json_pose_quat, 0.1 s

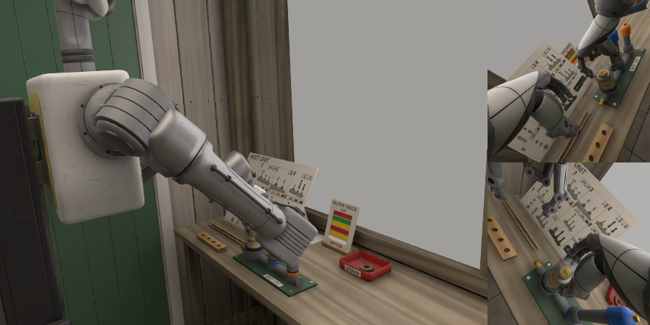R 519 114 129, -1 0 -100, 90 43 -1, 51, tips 13 17 134, 26 84 135, 7 84 135, -11 47 60. L 498 266 182, 4 -3 -100, -87 50 -5, 59, tips 12 -13 134, 26 -88 135, 7 -88 136, -11 -44 71. Base. Camera -111 -901 585, 50 84 -21, 85 -53 -7
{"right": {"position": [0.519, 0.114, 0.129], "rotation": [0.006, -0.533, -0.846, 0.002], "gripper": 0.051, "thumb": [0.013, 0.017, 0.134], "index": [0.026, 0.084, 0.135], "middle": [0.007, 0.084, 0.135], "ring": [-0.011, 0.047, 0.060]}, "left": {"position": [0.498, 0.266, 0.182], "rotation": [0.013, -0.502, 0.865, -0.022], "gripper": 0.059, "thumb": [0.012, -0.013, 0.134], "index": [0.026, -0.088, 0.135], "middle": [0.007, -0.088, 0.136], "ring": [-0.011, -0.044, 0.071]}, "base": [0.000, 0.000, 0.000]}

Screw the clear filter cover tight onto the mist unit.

{"right": {"position": [0.519, 0.115, 0.130], "rotation": [0.000, -0.711, -0.703, -0.002], "gripper": 0.036, "thumb": [0.015, 0.034, 0.131], "index": [0.025, 0.076, 0.134], "middle": [0.007, 0.076, 0.133], "ring": [-0.011, 0.046, 0.061]}, "left": {"thumb": [0.013, -0.013, 0.134], "index": [0.026, -0.089, 0.135], "middle": [0.007, -0.089, 0.136], "ring": [-0.011, -0.043, 0.071]}}
